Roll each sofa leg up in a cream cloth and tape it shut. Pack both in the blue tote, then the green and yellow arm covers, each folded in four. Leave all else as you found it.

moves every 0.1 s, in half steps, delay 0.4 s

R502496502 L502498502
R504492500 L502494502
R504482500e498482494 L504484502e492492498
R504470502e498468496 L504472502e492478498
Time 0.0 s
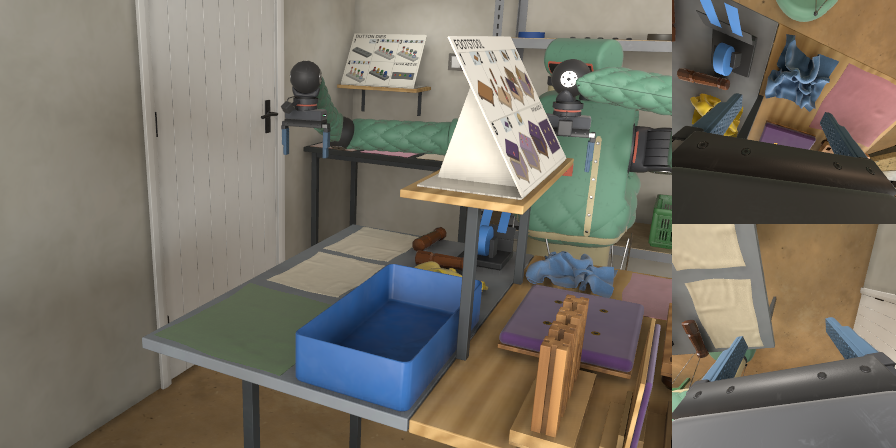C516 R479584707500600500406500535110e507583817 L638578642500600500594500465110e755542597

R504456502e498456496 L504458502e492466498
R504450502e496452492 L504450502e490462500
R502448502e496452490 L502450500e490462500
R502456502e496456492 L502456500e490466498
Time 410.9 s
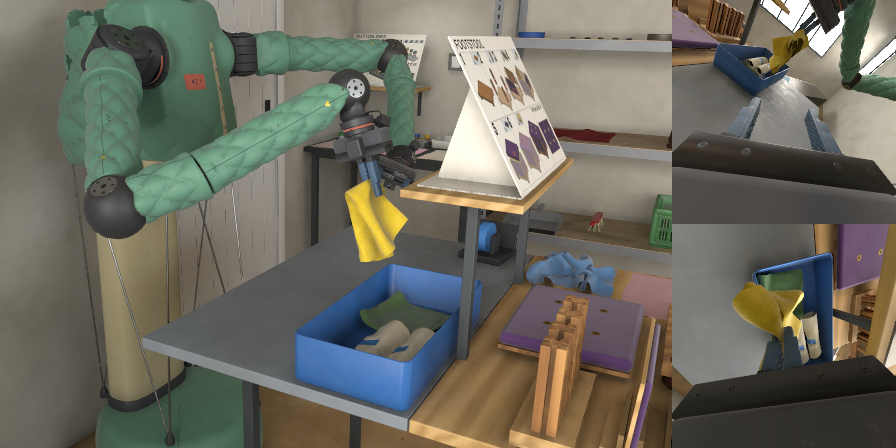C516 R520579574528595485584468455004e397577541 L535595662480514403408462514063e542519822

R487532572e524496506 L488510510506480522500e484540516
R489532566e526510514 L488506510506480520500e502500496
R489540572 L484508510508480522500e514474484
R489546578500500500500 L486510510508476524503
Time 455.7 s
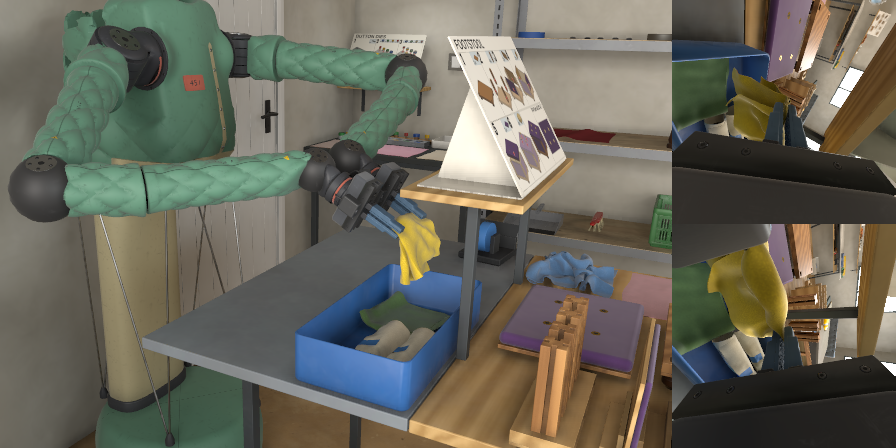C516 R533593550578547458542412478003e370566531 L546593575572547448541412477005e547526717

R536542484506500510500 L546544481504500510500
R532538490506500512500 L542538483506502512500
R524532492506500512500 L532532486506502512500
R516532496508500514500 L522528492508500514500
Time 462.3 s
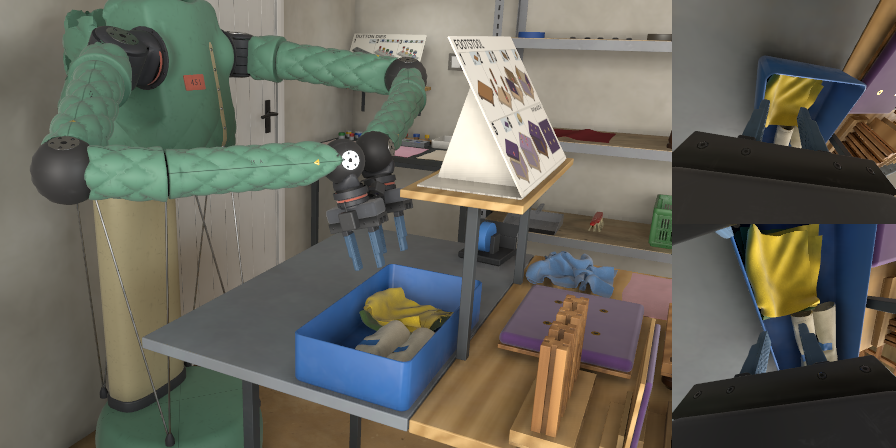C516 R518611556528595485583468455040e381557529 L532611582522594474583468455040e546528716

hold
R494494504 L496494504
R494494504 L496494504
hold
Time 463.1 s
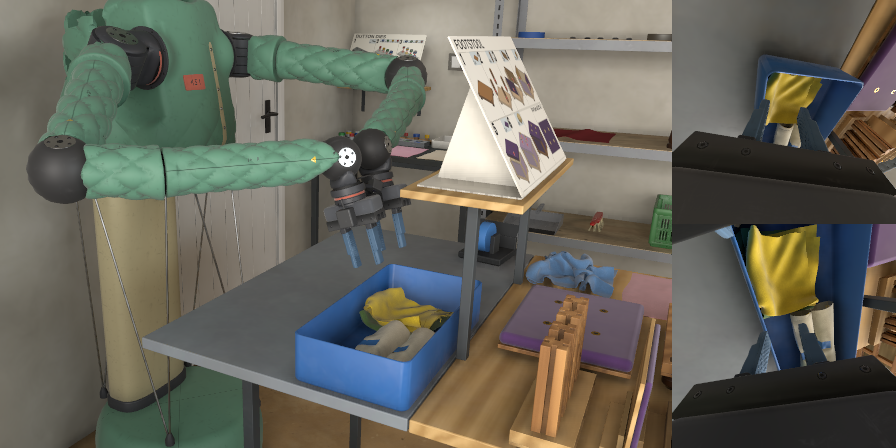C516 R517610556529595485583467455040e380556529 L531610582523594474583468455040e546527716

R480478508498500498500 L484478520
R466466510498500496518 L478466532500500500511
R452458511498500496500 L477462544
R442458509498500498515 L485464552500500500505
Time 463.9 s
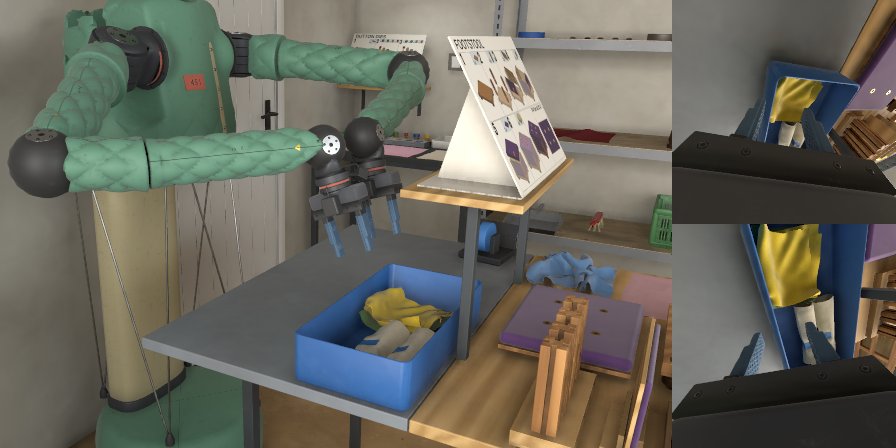C516 R509603558531594483583465456069e373553527 L527604589523594474583468455056e548524721

R414478499498500496500 L525480580500500508500e515498578
R418486501498500496508 L533486584498502508503e513504586
R424490499498500496500 L539490585498502508500e511502590
R434490497e438472507 L545490585498500510500
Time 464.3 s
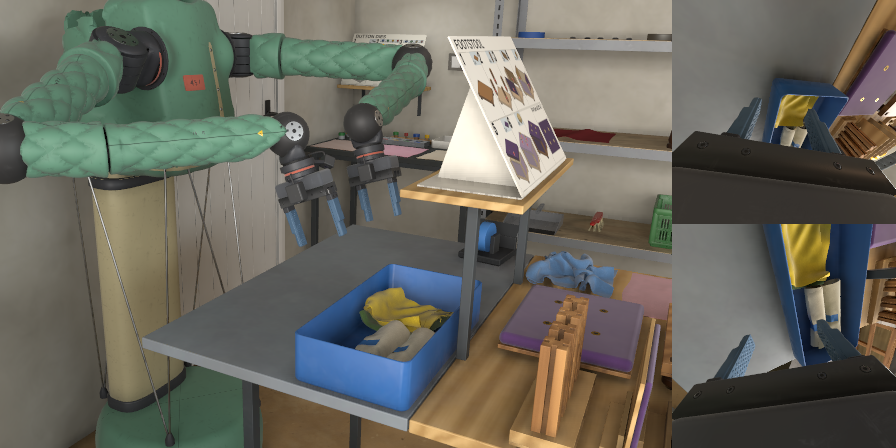C516 R492597558534592482581462456098e357547525 L528598604523594474583467455067e552519734

R446494497e452470505 L547494583500500510500
R462494498498500498500 L553496583500502510500
R482498502 L557502585500502510500
L561500583498500510500
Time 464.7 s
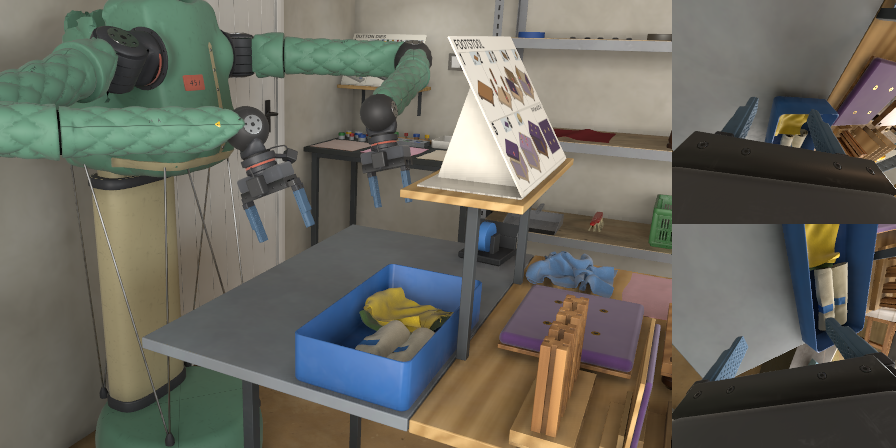C516 R474595557537591480580458457110e337539526 L536596622517595472585472455070e555517755

L563504583498500510500
L567506585498500510500e487510576
R498496502 L567506581498502510500e487506568
Re510508498 L571506579498502510500e485512560
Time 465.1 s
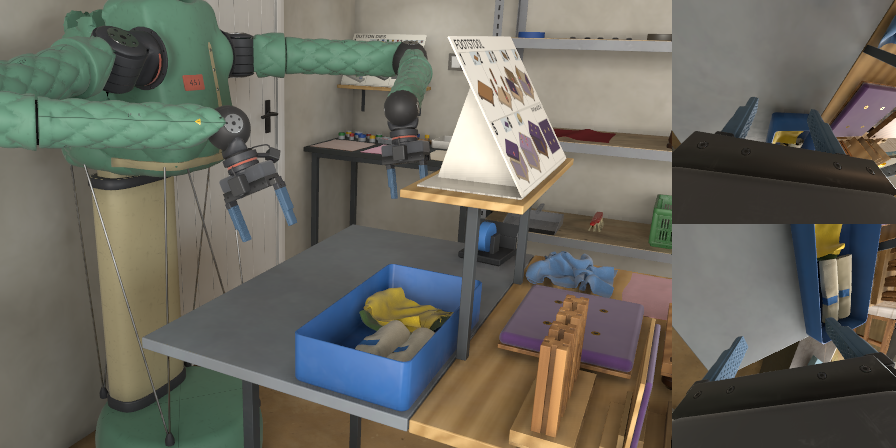C516 R468594556538590480580457457110e328533527 L547596640509595472586478454070e555518777

L569510573500500510500e485520552
Re514500498 L573510573498500510500e485514540
L573522571498502510500e490520532
L575520567498502510500e492520524
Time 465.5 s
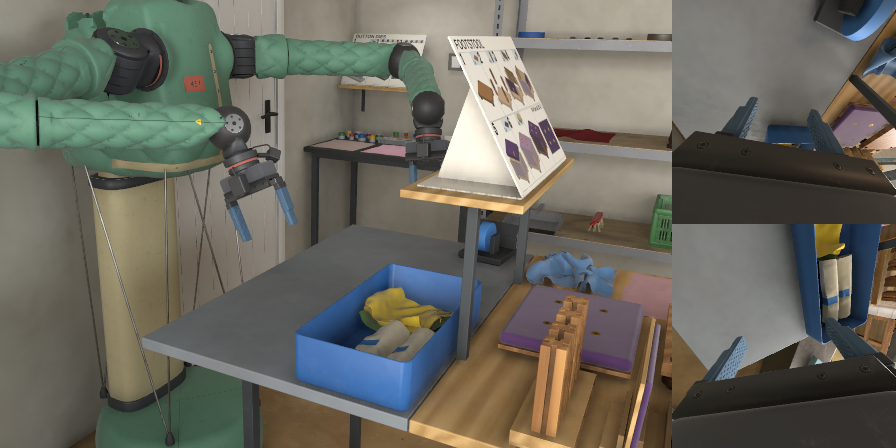C516 R468595556538590480580457457110e328534527 L562598657502595470587484454070e552520796

R500494500500500500500 L573516561498500510500
L575524559500500510500
L571530553500500508500
L571532547498500508500
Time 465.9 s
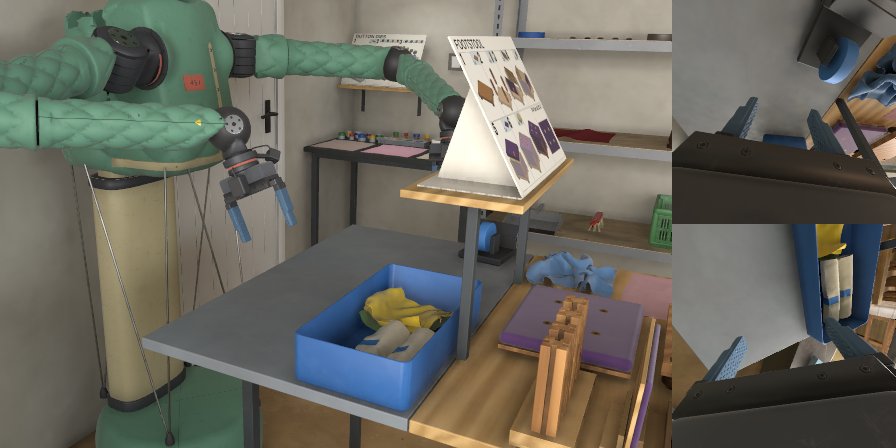C516 R468595556538590480580457457110e328533527 L578601672494595469588490453070e548523808

L567536541498500508500e504526480
L564540533498500506500e510524466
L560546527
L552550521500500500500
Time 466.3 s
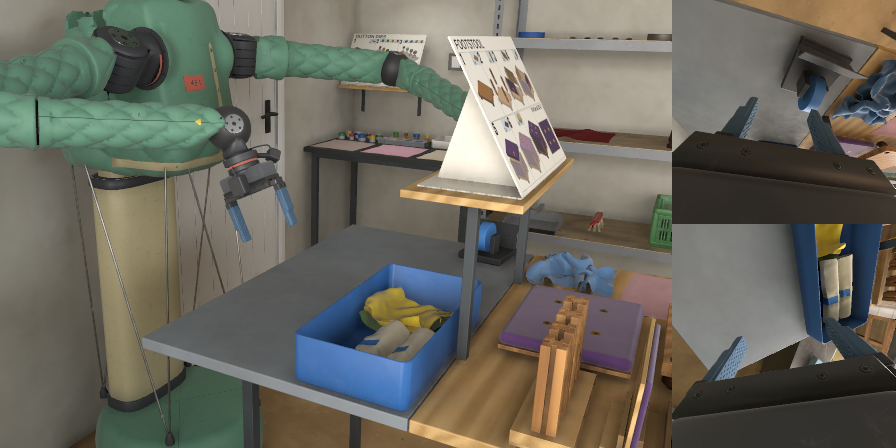C516 R468595556537590480580457457110e328533527 L595607684487594468588496453070e546527813

L544554513
L534556504500500500500
L524556502e509532454
L516552500e507528458
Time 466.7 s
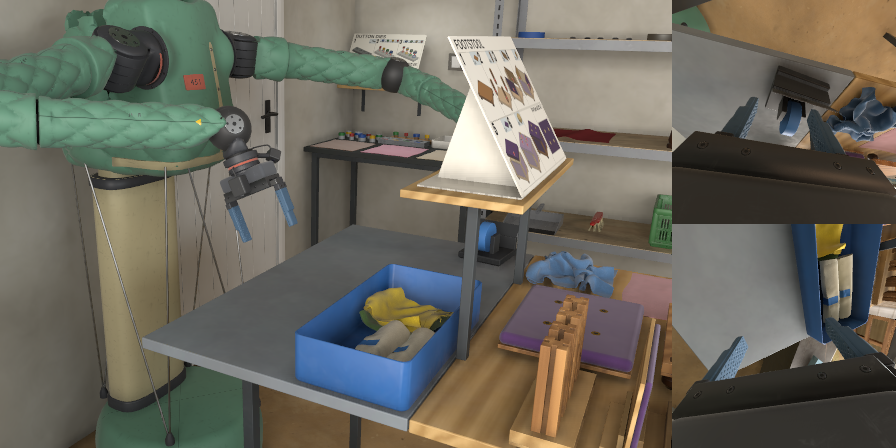C516 R468595556537591480580458457110e328533527 L609617691482593467588500453070e547532810

L506550496e504528462
L500544496
L498536496
L496532496
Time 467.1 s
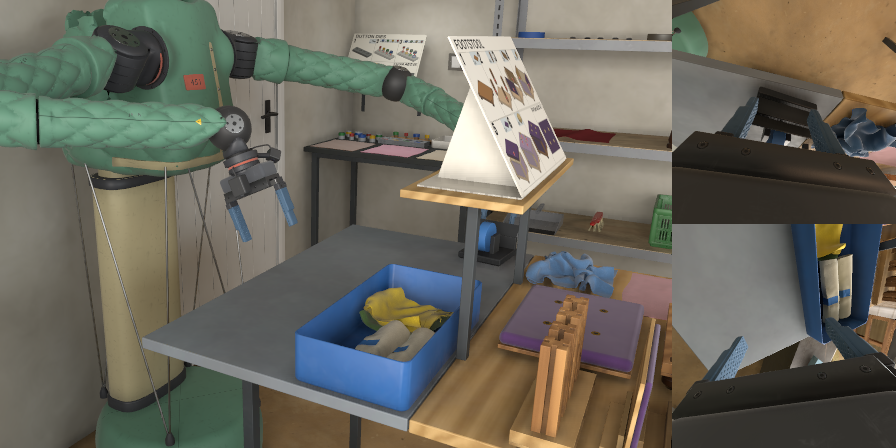C516 R468595556537591480580457457110e328533527 L616630692482593467588500452070e548538804

L494522494
L494510494
L496502498
hold
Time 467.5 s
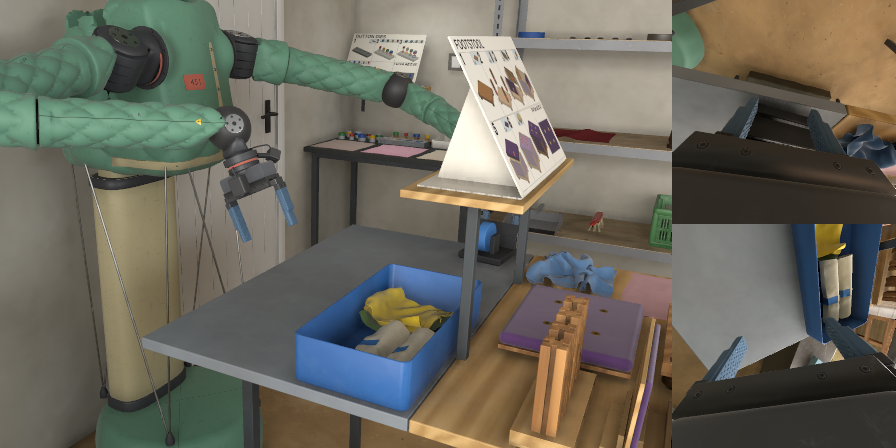C516 R468595556537590480580457457110e328533527 L616640690482593467588500452070e548543799

hold
hold
hold
R500496502 L500498500
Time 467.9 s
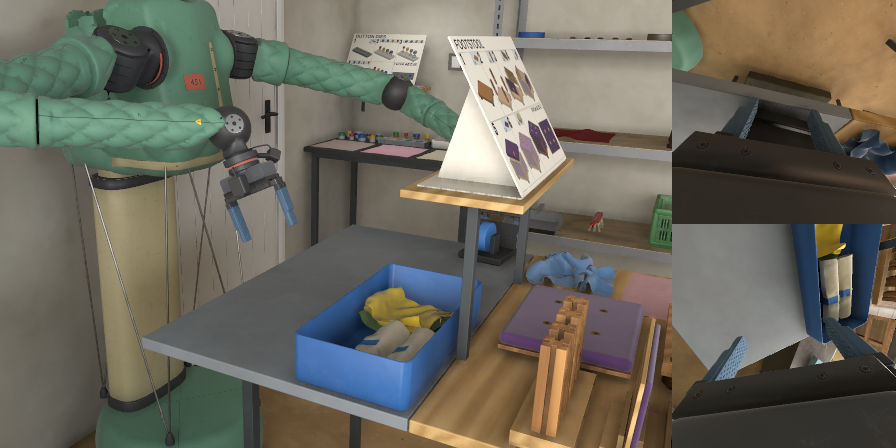C516 R468595556537590480580457457110e328533527 L615642689482593467588500453070e548545798

R502498502 L500500500
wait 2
R498496502
hold
L498498500
L494498492
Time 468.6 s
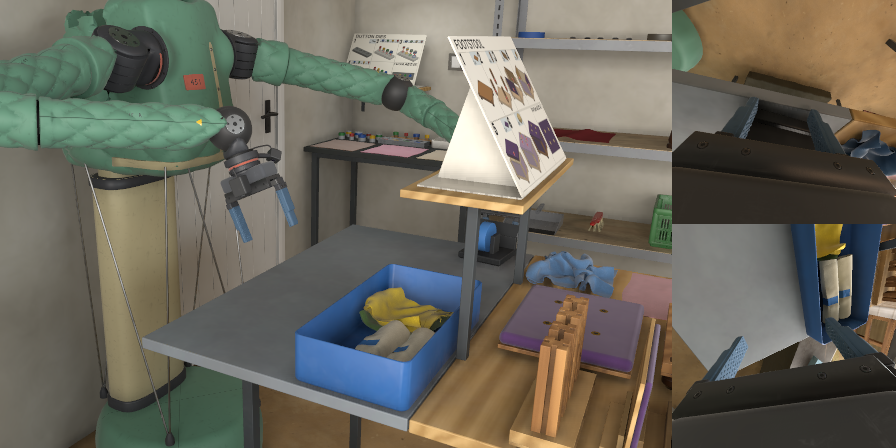C516 R468595556537591480580457457110e328533527 L616643689482593467588500453070e548545798

L490498488
L490496486
L488496484
L486496480
L486496478
